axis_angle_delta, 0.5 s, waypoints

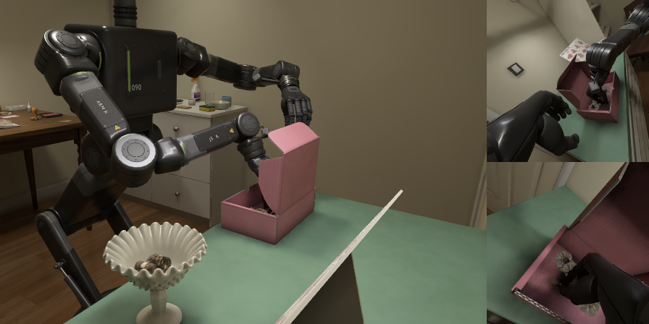R 470 49 803, -10 0 -100, 100 -1 -10, 0, tips 16 38 125, 16 55 126, 6 45 63, -10 43 56, -22 42 51. L 437 234 982, 19 -24 -95, -60 74 -31, 40, tips 15 -19 124, 21 -75 125, 4 -74 125, -12 -75 122, -28 -77 109. Base. Camera 883 -808 1209, -48 83 -29, 86 51 3

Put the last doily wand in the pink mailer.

right position: 0.0 -0.1 -0.3; rotation: 0.64 -0.77 -0.01 0.4; thumb: 0.0 0.8 -0.2; index: 0.1 -0.8 -0.3; middle: 0.0 -0.1 0.3; ring: 0.0 -0.1 0.3; little: 0.1 -0.1 0.2
left position: 0.0 0.0 0.0; rotation: 0.91 -0.39 0.16 0.1; gripper: 4.0; thumb: 0.0 0.1 0.0; index: 0.0 0.1 0.0; middle: 0.0 0.0 0.0; ring: 0.0 0.0 0.0; little: 0.0 0.0 0.0
base: 0.0 0.0 0.0
